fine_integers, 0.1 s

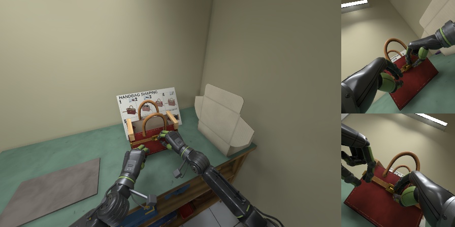R 549 -6 946, 65 57 -51, 43 27 86, 7, tips 15 36 124, 24 58 125, 7 58 125, -10 40 66, -22 39 59. L 472 68 937, 77 -20 -61, -59 14 -79, 6, tips 15 -36 124, 24 -57 125, 6 -57 125, -10 -40 66, -22 -39 59. Base. Camera 111 -9 1370, 85 -9 -52, -11 -99 0
54908,-612,94605,10997,21855,12977,683,1519,3622,12411,2383,5848,12534,653,5760,12533,-984,4008,6616,-2160,3921,5933,47203,6806,93707,-14939,19018,-9437,554,1479,-3635,12440,2380,-5684,12507,616,-5693,12502,-966,-4040,6576,-2160,-3899,5927,0,0,0

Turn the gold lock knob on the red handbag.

54845,-588,93538,11833,21567,14460,658,1507,3606,12414,2322,5680,12553,655,5757,12532,-987,4012,6646,-2124,3926,5920,47157,6783,93732,-14940,19020,-9437,581,1486,-3613,12446,2385,-5700,12513,616,-5708,12510,-967,-4042,6588,-2133,-3910,5963,0,-1,-1
